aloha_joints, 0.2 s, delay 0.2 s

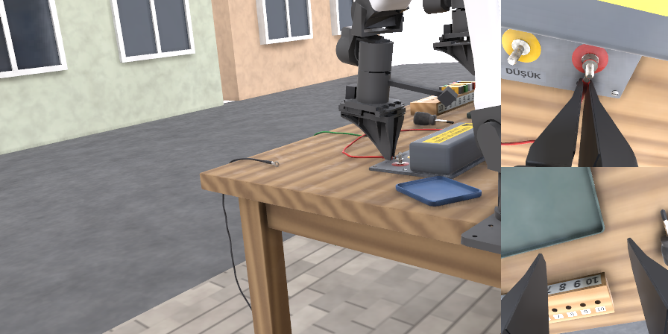R joints 1 26 73 82 91 2, 397 -295 120, -2 -1 -100, 3 100 -1, 75. L joints 22 13 111 48 93 25, 343 174 24, 15 0 -99, -6 100 -1, 5. Camera -188 933 252, 75 -61 -24, -65 -75 -11
[0.390, 0.231, 1.944, 0.832, 1.626, 0.442, 0.06, 0.014, 0.449, 1.279, 1.435, 1.581, 0.041, 1.00]

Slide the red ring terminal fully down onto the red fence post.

[0.391, 0.239, 1.956, 0.811, 1.628, 0.442, 0.00, 0.014, 0.449, 1.279, 1.435, 1.581, 0.041, 1.00]
